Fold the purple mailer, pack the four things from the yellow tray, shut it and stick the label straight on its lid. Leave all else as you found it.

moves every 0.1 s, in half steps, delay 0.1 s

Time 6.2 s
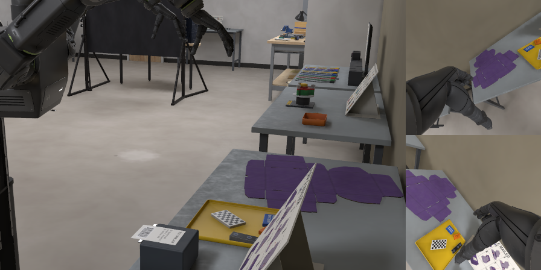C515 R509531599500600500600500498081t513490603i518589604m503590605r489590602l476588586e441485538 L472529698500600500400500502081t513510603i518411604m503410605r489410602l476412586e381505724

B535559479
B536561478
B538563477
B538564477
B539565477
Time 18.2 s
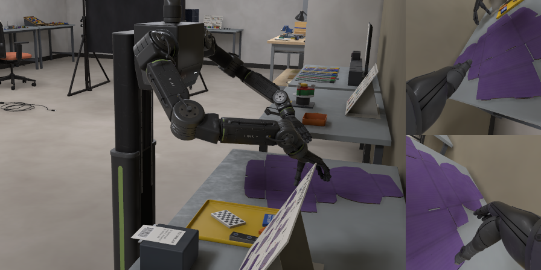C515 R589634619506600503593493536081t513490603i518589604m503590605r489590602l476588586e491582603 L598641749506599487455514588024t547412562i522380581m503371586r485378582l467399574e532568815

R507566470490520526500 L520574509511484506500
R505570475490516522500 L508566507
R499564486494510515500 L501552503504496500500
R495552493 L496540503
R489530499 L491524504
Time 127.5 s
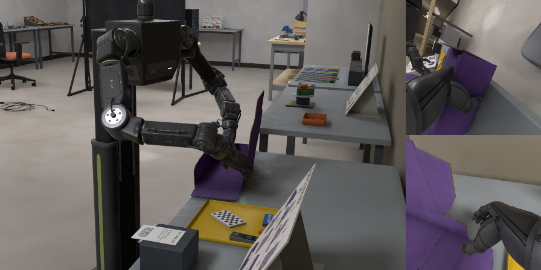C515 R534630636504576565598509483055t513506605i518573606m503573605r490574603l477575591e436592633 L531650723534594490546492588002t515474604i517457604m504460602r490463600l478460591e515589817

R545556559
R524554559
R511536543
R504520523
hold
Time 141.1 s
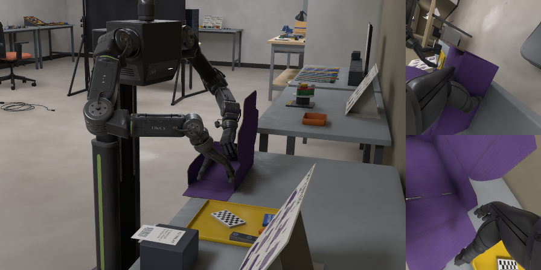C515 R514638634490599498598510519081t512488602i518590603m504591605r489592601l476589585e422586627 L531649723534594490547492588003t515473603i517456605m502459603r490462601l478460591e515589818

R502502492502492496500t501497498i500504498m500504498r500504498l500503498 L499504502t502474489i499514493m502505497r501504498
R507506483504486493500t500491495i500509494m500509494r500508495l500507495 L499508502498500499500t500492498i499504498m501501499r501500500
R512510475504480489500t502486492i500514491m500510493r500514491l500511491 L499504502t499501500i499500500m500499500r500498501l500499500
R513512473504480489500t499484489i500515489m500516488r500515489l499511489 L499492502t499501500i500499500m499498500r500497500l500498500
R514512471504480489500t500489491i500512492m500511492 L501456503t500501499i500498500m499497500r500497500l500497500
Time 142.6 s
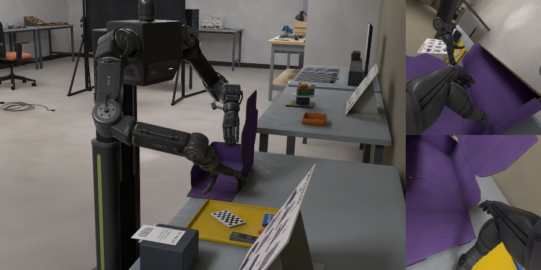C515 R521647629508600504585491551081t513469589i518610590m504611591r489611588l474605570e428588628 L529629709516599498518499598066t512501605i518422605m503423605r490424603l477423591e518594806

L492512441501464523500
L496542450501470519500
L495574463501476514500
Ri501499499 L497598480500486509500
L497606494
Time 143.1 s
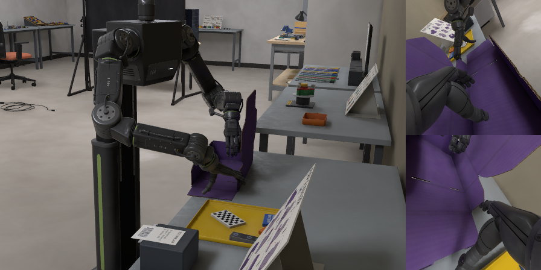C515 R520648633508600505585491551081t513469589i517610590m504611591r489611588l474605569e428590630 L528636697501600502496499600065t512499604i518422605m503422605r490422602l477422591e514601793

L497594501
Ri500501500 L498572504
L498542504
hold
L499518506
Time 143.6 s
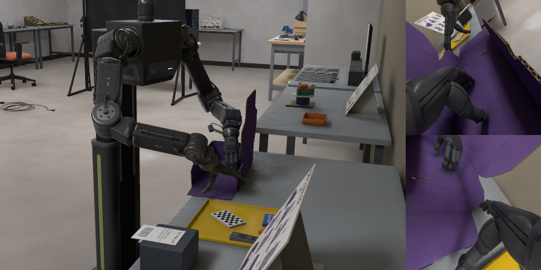C515 R520648633508600504585491551081t513469589i517610590m504611591r489611588l474605569e428590630 L527650696500600500494500600064t512499604i517422605m503423604r490422602l477422591e510604792

Lm501498501
hold
hold
R511498513500488500500 Lm501497501
R518500526500476500500 Lm501497502
R505500532500466500500 Lm501496502
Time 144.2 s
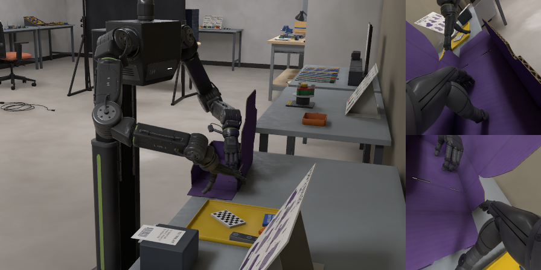C515 R521648634508600505584491553081t513469589i514609590m504611591r489611588l474605569e428590630 L528650696500600500494500600064t513500604i518422605m503423604r490422602l477422591e510604791

R484504537499460502500i504503498
R469506544499460502500i508505498 Li500497500m501493502
R467506552496462503500i510507496 Li501495500m501491502
R466504561493472501500 Lt499498501i501494500m501490502
R464506569491482500500i505502498 Lt499498501i501495500m500490502
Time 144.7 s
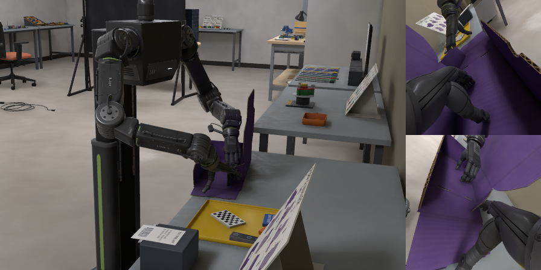C515 R517648642506600506568491573081t513469589i518611589m504611591r489611588l474605569e430590630 L528650697500600499494501600064t514500604i518422605m504426605r490422602l477422590e510604792

R469506577491488500500 Lt499498500i500499500m500489501
R477508579491490500500 Li500502500m500488501
R495506575492492498500i501500500 Lt499499500i499500500m500491501
R508508568490494497500i499500500 Lt499494501i499503501m500496501
R524508556491496495500i499499500 Lt500491501i500504501m500498501
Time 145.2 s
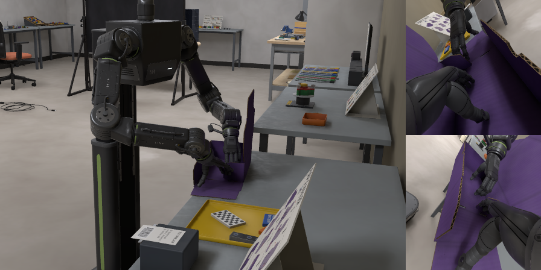C515 R512650657507600500561496579081t513469589i521612589m504611591r489611588l474605569e425592632 L528650697501600499494501600065t513500605i518420606m503425605r490422602l477422590e510604792

R534508546491498495500i498499500 Lt500494501i500504500
R540506536491498495500i498499501 Lt500492501i500504500m500498501
R539506524493500496500i498499501 Lt500490500i500505500
R533506514493500496500 Lt500491501
R523502508 Li500504501
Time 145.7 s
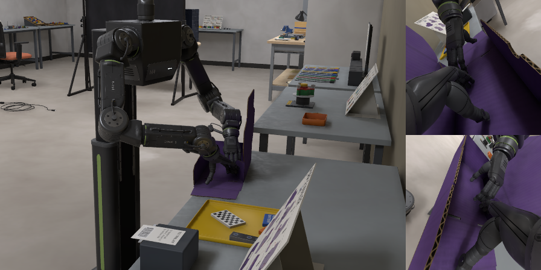C515 R519651665510599494560499580081t513469589i518610589m504611591r489611588l474605570e431595636 L528650697500600500494500600064t513501605i517421605m503426604r490422602l477422590e510604792

R502486501506500494500 Lt500493501i500503501
R482470495519500490500 Lt500495500i500502500m500497501
R468456487528500486500 Lt500493500i500503500
R467448482534500484500 Lt500491500i500504500m500498501
R469450481535498483500 Lt500492501
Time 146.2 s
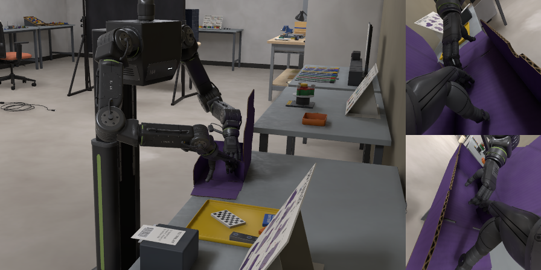C515 R518647665516599503560488579081t513469589i518610590m504611591r489611588l474605570e428595635 L528650697500600500494500600064t513500604i517421605m503426604r490422602l477422590e510604792

R469456481534498484500 Lt500494501i500503501m500497501
R445464476520500497500 Lt500495500i500502500
R415470471505504512500 Lt500496500
R389474469491506525500 Lt500497500i500501500
R380474468486506529500 Lm500496501
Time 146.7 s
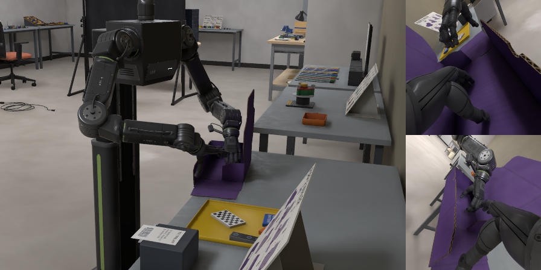C515 R507638660520596517560474576081t513469589i518610590m504611591r489611588l474605569e416590631 L528650697500600500494500600065t513501604i517421605m503426604r490422602l477422590e510604792

R376476468485504531500
R378478469485504531500
R382492469485504531500
R393512471486504529500 Lt500498500
R428554476490502522500
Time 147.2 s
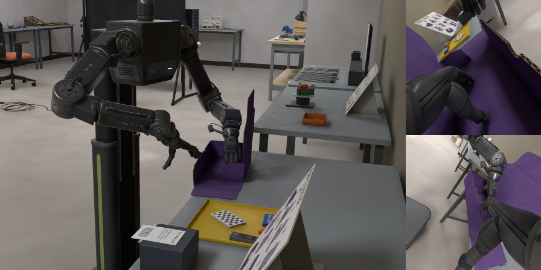C515 R481634653500600506566496575081t513469589i518610590m504611591r489611588l474605569e399572622 L528650697500600500494500600065t513501604i517421605m503426604r490422602l477422590e510604792

R470584484
R511574488
R538542489499498502500
R556512490497496501500
R567500491498494499500
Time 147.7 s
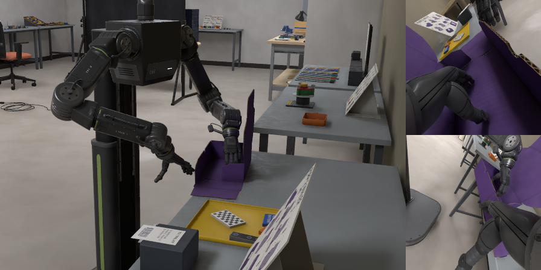C515 R478646650493600503566503575081t513469589i518610590m504611591r489611588l474605569e399574623 L527650697500600500494500600065t513500604i517421605m503426604r490422602l477422590e510604792

R578500495499488497500
R586504502500482496500
R585508508499478493500
R578510516500476491500
R564512524502476492500
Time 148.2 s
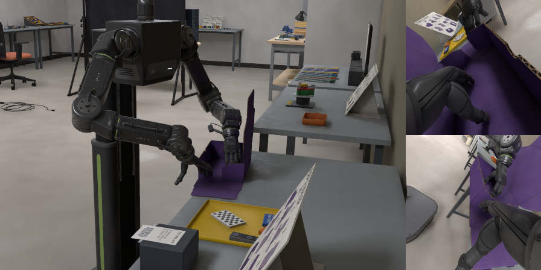C515 R494647650495600502558501582081t513469589i518610590m504610591r489611588l474605570e413584626 L528650697500600500494500600065t513500604i517421605m503426604r490422602l477422590e510604792

R552512533506476494500
R540510540505476498500m499501500
R530510544505476503500
R520508547504476509500i499502499
R511508550505476516500e560502508
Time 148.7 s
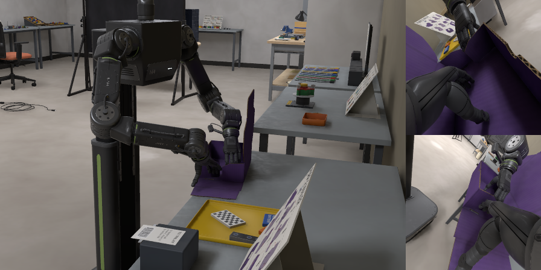C515 R504649657496600505542497591081t513469589i518608590m503611591r489611588l474605569e426590630 L528650697500600500494500600065t513501604i517421605m503426604r490422602l477422590e510604792

R504506546505478521500e558492498
R499506538502480522500i501502499e554486493
R493504528502484517500e540486494
R492502518503488511500e526488494
R499486502510498499500e502482485
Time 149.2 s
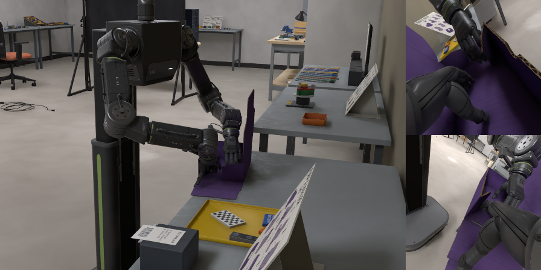C515 R504651665482598506528499596081t513469589i517611589m503611591r489611588l474605569e437589630 L528650697500600500494500600065t513501604i517421605m503426604r490422602l477422590e510604792

R504470484518510485500i502500500e478478474
R507454472525518475500e455476470
R505448466530522471500
R501450469530520471500
R498458474529520473500
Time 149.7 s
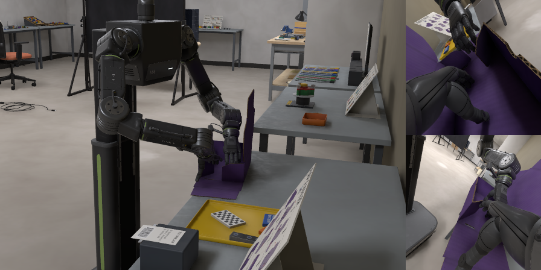C515 R505643662496598521535482592081t513469589i518610590m503611591r489611588l474605569e432585626 L528650697500600500494501600065t513501604i517421605m503426604r490422602l477422590e510604792

R498472483521514479500
Ri499500500
hold
hold
hold
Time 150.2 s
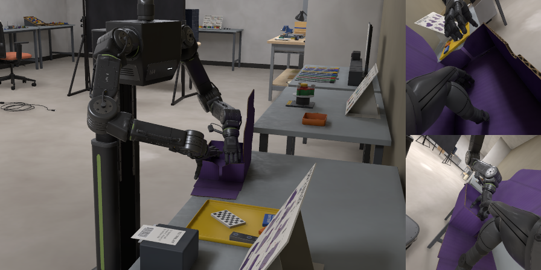C515 R505639660508594532539468586081t513469589i518611590m503611591r489611588l474605569e425585625 L528650697500600500494500600065t513500604i517421605m503426604r490422602l477422590e510604792

hold
hold
hold
R460504482503514495500 L495518504503506499500
R417510464504528489500 L494518506503510499500
R383522447506538485500 L491518509503514499500
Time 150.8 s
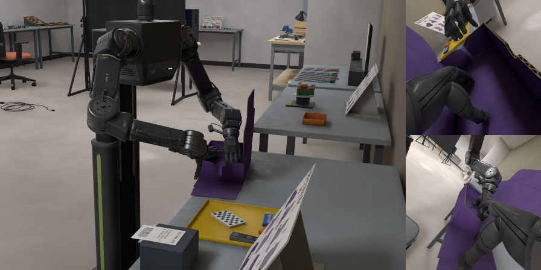C515 R504639660509594532540467586081t513469589i518611590m503611591r489611588l474605569e423584625 L528650697500600499495501600065t513501604i517421605m503426604r490422602l477422590e510604792

R374532442506536485500 L488518509503514499500
R377542441506532485500 L486518508504516502500
R380548441505528487500e406466517 L488518509504516502500
R383552440505526487500e421474523 L488518509504516502500
R389550441506524489500e436484524 L487518511502516501500
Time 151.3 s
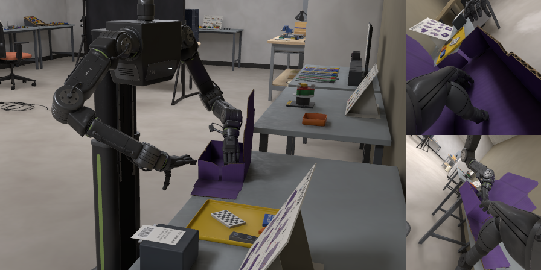C515 R480645648527591532555458572081t513469589i518611590m503611591r489611588l474605569e396576626 L526650697501600500504500600065t513499604i516420605m502424604r490422602l477422590e512603792

R418536457504518493500e457492520
hold
R485506494
R497502501
hold
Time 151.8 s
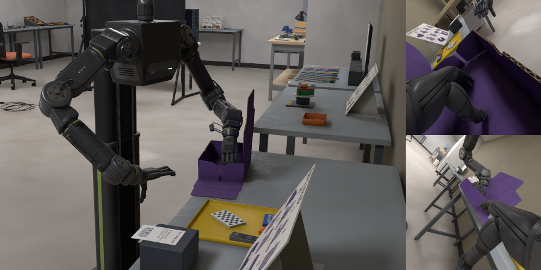C515 R465652640536588531561453564081t513469589i518611590m503611591r489611588l474605569e388574629 L525650697501600500510500600064t511498604i516420605m502423604r490422602l477422590e513602792

hold
R545488497488502509500
R591474493475504520500
R628464488464508528500
R636458486463510530500
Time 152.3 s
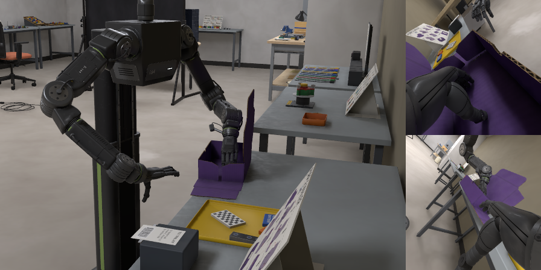C515 R471651639531591526563459566081t513469589i518611590m503611591r489611588l474605569e390574627 L525650697501600500510500600064t511498604i516420605m502423604r490422602l477422590e513602792

R637456487461510529500
R637456487461510529500
R639462488462510527500
R642468491466510525500
R642486499474508518500
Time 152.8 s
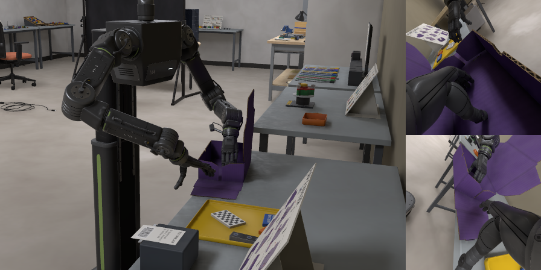C515 R498643635510599499573493568081t513469589i518611590m503611591r489611588l474605569e411573619 L525650697501600500510500600064t511498604i516420605m502423604r490422602l477422590e513602792

R639506508
R628532516
R610552520
R573566517
R534568512
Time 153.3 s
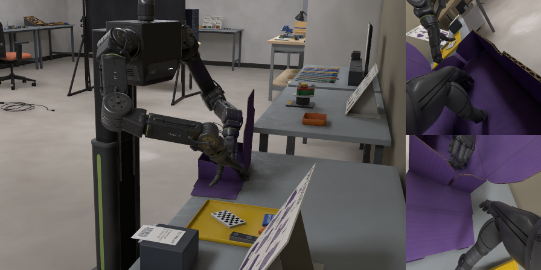C515 R527646636502599488575507566081t513469589i518611590m503611591r489611588l474605569e438582625 L525650697501600500510500599064t511498604i517420605m502423604r490422602l477422590e513602792

R502550505
R484528505
R475510504m500499500
R467506507i500499500
R461506508m502497502e467494486
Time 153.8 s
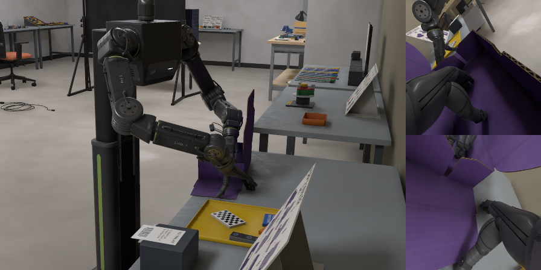C515 R530654637503599488575506566081t513469589i517611589m502613589r489611588l474605569e443586629 L525650697501600500510500599064t511498604i517420605m502423604r490422602l477422590e513602792

R454504509i501498501m502496502
R453506511
R454506509i502498502m502496502
R467506507i503496503m501496502
Ri503496504
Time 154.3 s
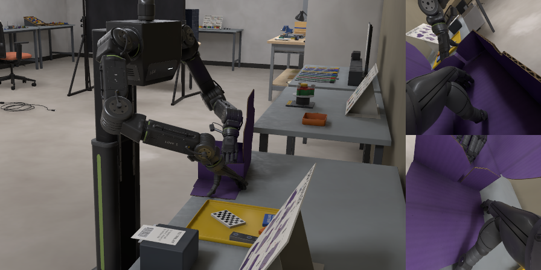C515 R522654639504599487575506565081t513469589i516612587m502612590r489611588l474605569e435585626 L525650697500600500510500599064t511498604i517420605m502423604r490422602l477422590e513602792

Ri503496504m503495503
R492506502i503495504m504495504
Rm505494504
hold
R498498499i503495504m506494503 L499516506
R507484495499498506500i503495504m506493503 L499512506
R523478488498502508500i503495504m506493503 L499508506
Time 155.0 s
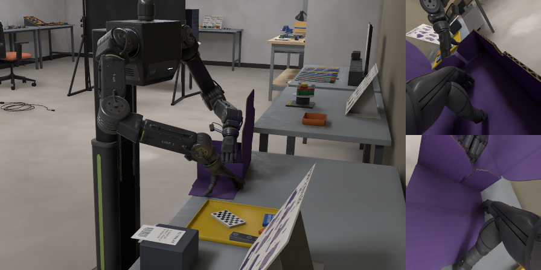C515 R520654639504599488576505565081t513469589i517611589m501612590r489611588l474605569e433585626 L525650698500600500511500599064t511498604i518420605m503423604r490422602l477422590e513602793

R538486480495504509500 L499504506
R541504479496506507500i499501499m499502499
R528524486i498503498m497505498
R507528495i498503497 L500504504
R490522501m498502499
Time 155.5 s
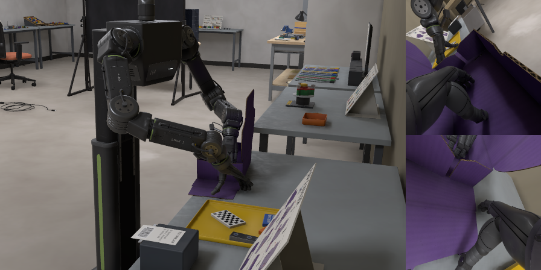C515 R527653635498599486577510563081t513469589i519608591m506609592r489611588l474605569e441584627 L525650698500600500511500599064t513498604i517421605m503422604r490422602l477422590e513602793

R479518505i499501499m498500501 Lt500501500
R474514506 Lm501501501
R468510508m501497504
R461510508497500505500i501498502m503495505 Lm501500501
R458508509i502497503m503492506
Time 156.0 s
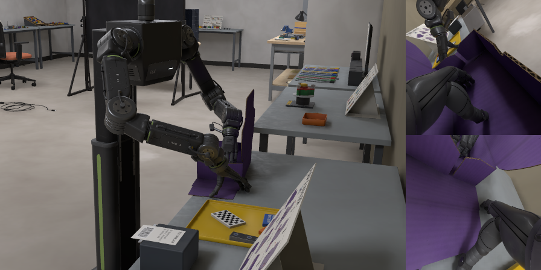C515 R524654636500599487578508562081t513469589i516613587m500616587r489611588l474605569e438585627 L525650698500600500510500599065t513499604i517422605m503422605r490422602l477422590e513602793

R457508508i502496504m504490506 L498504504
R461508508i503495504m504489507 L499508502m500500501
Ri504495504m505488507 L501516503
Ri505495504m505488507 L501520503m499499502
Ri505495504
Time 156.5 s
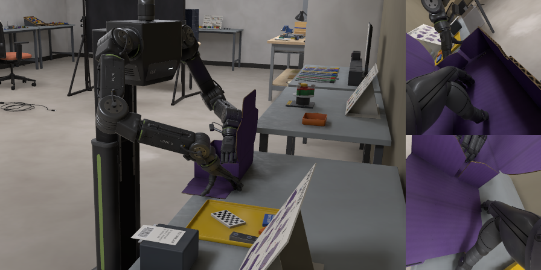C515 R518654637500599487578508562081t513469589i514612588m501615588r489611588l474605569e431584625 L525650698500600499511501599064t513500604i517422605m505423605r490422602l477422590e513602793

Ri506494505m504488506 Lt500500501m498498502
Rm504488506 Lm498497502
Ri507493505m504487506 Li501499500
Ri507493505 Lt500499500m497496502
R491504500i508493505m503488507 Lt500499500m497495502
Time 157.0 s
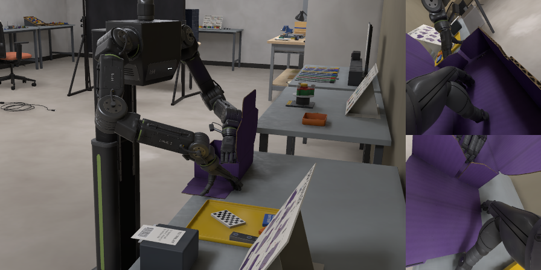C515 R518654637501599487579508561081t513469589i515612588m504612589r489611588l474605569e431584625 L525650698500600499511501599064t513500605i517422605m505424605r490422602l477422590e513602793

R492468498499496506500i508493505
R486434497501494503500i507493505m502489506 Lm497494502
R454436497511492492500m500494503 Li499500500
R410464501520490484500i497503498m499503498 Lm497493502
R373500503529488477500i495505497m498509496
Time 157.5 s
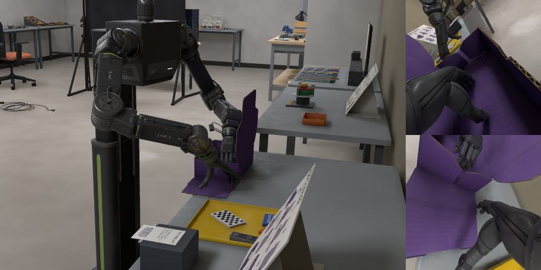C515 R515646637501599489577506563081t513469589i523605593m506600596r489611588l474605569e427581622 L525650698500600499511501599065t512500604i518422605m504424605r490422602l477422590e513602793

R358516504532488474500i495505497m498509495 Lt501498500m497492502
R355522502533488473500m498506497 Lm497492502
R358522501533490473500i499501499m499503498 Lm497491502
R359524500533490473500
R365530501532490474500 Lm497491502
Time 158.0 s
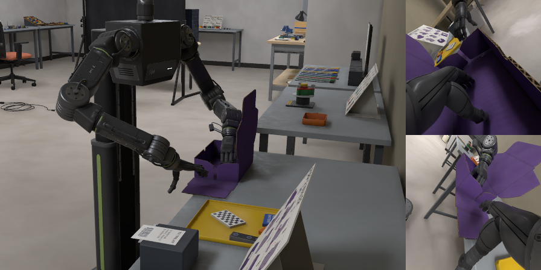C515 R487647639519597511570478568081t513469589i518610590m504610591r489611588l474605569e401573622 L524650698500600499511501599065t512500604i517422605m504424605r490422602l477422590e513602793

R387556497528494474500e448526544 Lm497490502
R414586494523498479500 Lt502499501
R454612488519504483500
R492618486513508489500
R547590480 Lm497489501
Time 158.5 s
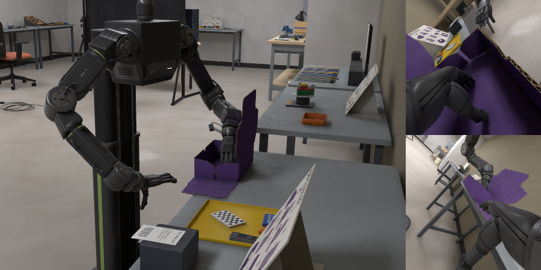C515 R466660639535588531561453564081t513469589i518610590m503611591r489611588l474605569e392581631 L524650698501600499511501599064t512499605i517422605m503423605r490422602l477422590e513602793

R589546476503502499500 Lt503499500
R589486476498492508500e567506478
R564440478496484516500e526464453 Lm496488501
R541412484492484518500e493438442
R539404492490486518500e487436445
